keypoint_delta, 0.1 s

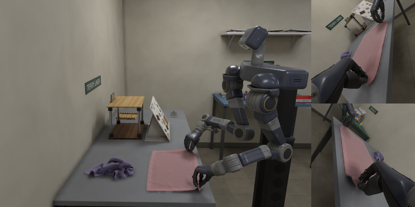R 231 672 1419, -28 96 -7, -63 -24 -74, 2, tips 16 35 125, 22 52 126, 5 52 126, -13 47 122, -28 49 109. L 223 672 1034, -27 96 8, 60 23 -77, 0, tips 14 -42 125, 21 -48 125, 4 -54 127, -13 -47 121, -27 -49 109. Base. Camera 1508, 0 24 97, 100 0 0

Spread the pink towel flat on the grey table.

R508505501503501498509504504t501520492i498486495m500493496r500499500l500500500 L509506499505501498505501498t503479492i499510496m500508496r500500500l500500500 B500500500
